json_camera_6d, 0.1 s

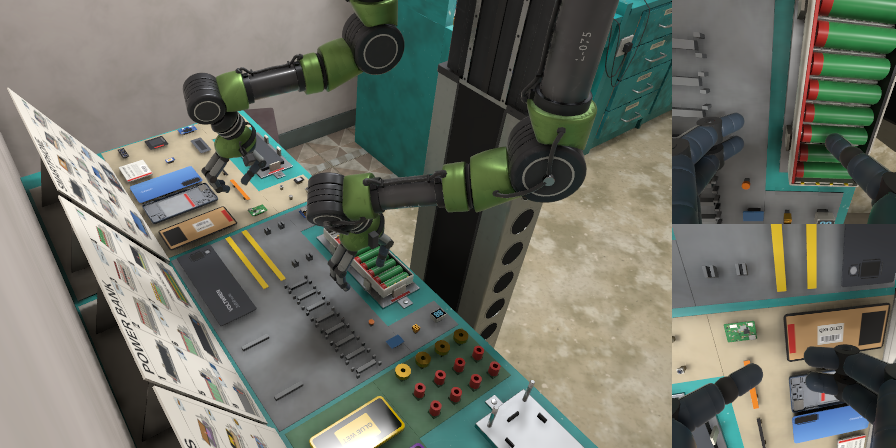R -226 -82 1251, -14 78 60, -81 26 -52, 33, tips 0 -26 130, 12 24 131, -12 24 131. L 51 94 1127, 2 72 69, 83 -39 39, 73, tips 0 46 144, 12 -44 147, -12 -44 147. Base. Camera 1670, 2 -74 -67
{"right": {"position": [-0.226, -0.082, 1.251], "rotation": [0.568, 0.564, -0.600, -0.811, 0.260, -0.524], "gripper": 0.033, "thumb": [0.000, -0.026, 0.130], "index": [0.012, 0.024, 0.131], "middle": [-0.012, 0.024, 0.131]}, "left": {"position": [0.051, 0.094, 1.127], "rotation": [-0.554, -0.567, 0.610, 0.833, -0.394, 0.390], "gripper": 0.073, "thumb": [0.000, 0.046, 0.144], "index": [0.012, -0.044, 0.147], "middle": [-0.012, -0.044, 0.147]}, "base": [0.000, 0.000, 0.000]}

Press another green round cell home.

{"right": {"position": [-0.226, -0.082, 1.251], "rotation": [0.568, 0.564, -0.600, -0.811, 0.260, -0.523], "gripper": 0.033, "thumb": [0.000, -0.026, 0.130], "index": [0.012, 0.024, 0.131], "middle": [-0.012, 0.025, 0.131]}, "left": {"position": [0.052, 0.104, 1.135], "rotation": [-0.558, -0.562, 0.611, 0.830, -0.365, 0.422], "gripper": 0.071, "thumb": [0.000, 0.044, 0.146], "index": [0.012, -0.044, 0.147], "middle": [-0.012, -0.044, 0.147]}, "base": [0.000, 0.000, 0.000]}
